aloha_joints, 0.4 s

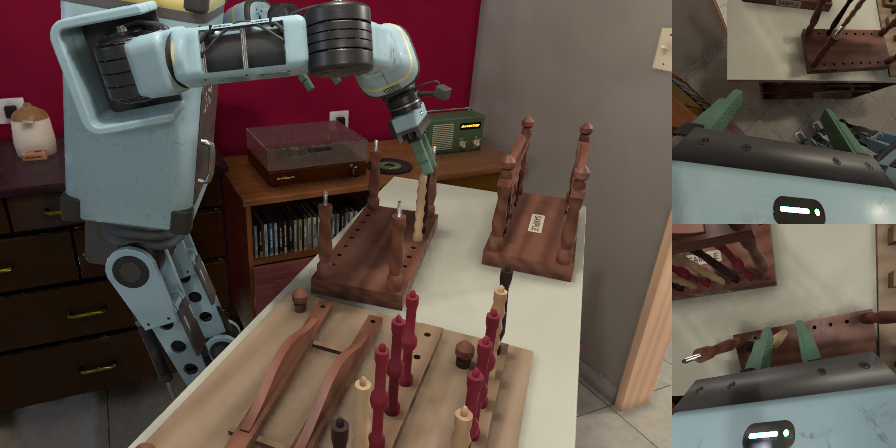R joints 110 20 -110 94 -107 77 -80, 535 -102 215, 40 -16 -90, -37 -93 1, 32. L joints 127 104 -109 137 96 -60 -7, 339 351 297, 49 -42 -76, -64 -76 0, 110. Torso joints 512. Base. Camera 265 -1178 585, 7 90 -42, 100 -7 2
[2.216, 1.809, -1.909, 2.383, 1.675, -1.050, -0.118, 1.00, 1.918, 0.346, -1.917, 1.642, -1.860, 1.337, -1.404, 0.29, 0.512, 0.000, 0.000, 0.000]

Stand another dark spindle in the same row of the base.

[2.215, 1.809, -1.909, 2.383, 1.675, -1.050, -0.118, 1.00, 1.976, 0.581, -1.919, 1.715, -1.840, 1.326, -1.556, 0.29, 0.512, 0.000, 0.000, 0.000]
